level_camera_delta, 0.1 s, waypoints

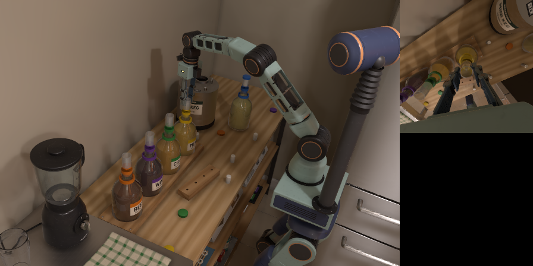R 28 918 1602, -1 100 0, 63 1 78, 34. Base. Camera 1219, 5 56 82, 100 -9 0

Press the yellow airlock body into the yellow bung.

R501499499499500500513 B500500500
